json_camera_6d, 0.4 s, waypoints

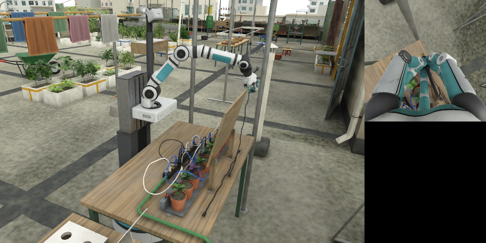R 499 -220 1899, 40 66 64, -19 74 -64, 8, tips 0 -8 139, 10 -3 144, 10 9 142, -11 10 142, -10 -3 144. Base. Camera 983, 3 -92 -40
{"arm": {"position": [0.499, -0.220, 1.899], "rotation": [0.897, -0.135, -0.422, -0.191, 0.742, -0.642], "gripper": 0.008, "thumb": [0.000, -0.008, 0.139], "index": [0.010, -0.003, 0.144], "middle": [0.010, 0.009, 0.142], "ring": [-0.011, 0.010, 0.142], "little": [-0.010, -0.003, 0.144]}, "base": [0.000, 0.000, 0.000]}

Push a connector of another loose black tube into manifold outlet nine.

{"arm": {"position": [0.493, -0.328, 1.862], "rotation": [0.864, -0.261, -0.431, -0.099, 0.750, -0.654], "gripper": 0.025, "thumb": [0.000, 0.006, 0.129], "index": [-0.033, 0.011, 0.089], "middle": [-0.020, -0.021, 0.097], "ring": [0.020, -0.017, 0.102], "little": [0.033, 0.010, 0.092]}, "base": [0.000, 0.000, 0.000]}
